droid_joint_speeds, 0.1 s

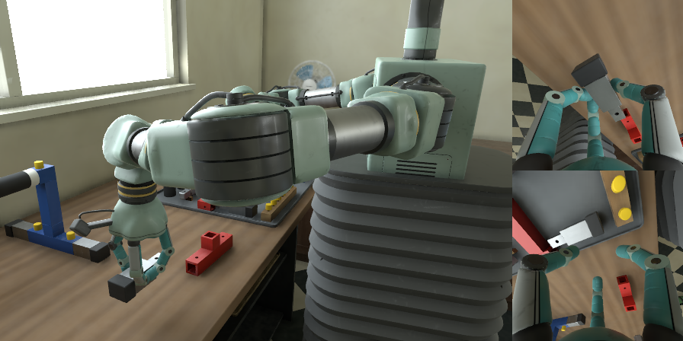R joints 76 26 -80 115 -143 122 106, 422 -73 895, 1 0 -100, -50 87 -1, 62, tips 0 -39 146, 34 20 147, -34 19 147. L joints 94 63 -104 106 -120 91 5, 469 363 892, 5 -2 -100, 98 -20 5, 22, tips 0 29 146, 6 -12 140, -6 -12 140. Torso joints 352. Base. Camera 132 866 1280, 24 -92 -32, -96 -26 2

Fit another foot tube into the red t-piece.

[-0.18, 0.60, 0.28, 0.16, -0.03, 0.11, 0.39, 0.56, 0.000, 0.000, 0.000, 0.000, 0.000, 0.000, 0.000, 0.000, 0.000, 0.00, 0.00, 0.00, 0.00, 0.00, -0.01, -0.01, 0.95, 0.000, 0.000, 0.000, 0.000, 0.000, 0.000, 0.000, 0.000, 0.000, 0.001, 0.000, 0.000, 0.00]
